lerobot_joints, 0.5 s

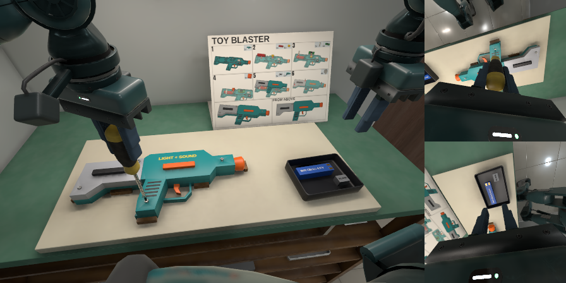R joints 96 88 -70 120 -76 112 -43, 317 -394 221, 0 0 -100, -98 20 0, 30. L joints 105 22 -82 105 107 -99 -134, 375 32 225, 0 -1 -100, 64 76 0, 29. Torso joints 346. Base. Head -19 43. Camera 108 -27 459, 69 -24 -68, -33 -95 0
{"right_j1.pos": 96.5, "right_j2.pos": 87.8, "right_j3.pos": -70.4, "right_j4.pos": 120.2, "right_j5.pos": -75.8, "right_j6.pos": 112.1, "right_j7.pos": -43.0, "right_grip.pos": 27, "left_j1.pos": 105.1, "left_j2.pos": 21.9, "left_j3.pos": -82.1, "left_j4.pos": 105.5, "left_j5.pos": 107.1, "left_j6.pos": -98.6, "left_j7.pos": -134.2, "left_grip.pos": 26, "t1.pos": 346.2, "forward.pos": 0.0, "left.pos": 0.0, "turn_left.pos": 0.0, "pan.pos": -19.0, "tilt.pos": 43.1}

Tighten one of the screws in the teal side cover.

{"right_j1.pos": 96.5, "right_j2.pos": 87.8, "right_j3.pos": -70.4, "right_j4.pos": 120.2, "right_j5.pos": -75.8, "right_j6.pos": 112.1, "right_j7.pos": -43.0, "right_grip.pos": 27, "left_j1.pos": 110.7, "left_j2.pos": 22.4, "left_j3.pos": -87.9, "left_j4.pos": 105.4, "left_j5.pos": 110.6, "left_j6.pos": -94.1, "left_j7.pos": -71.2, "left_grip.pos": 0, "t1.pos": 346.1, "forward.pos": -0.2, "left.pos": 0.1, "turn_left.pos": 0.0, "pan.pos": -19.0, "tilt.pos": 43.1}
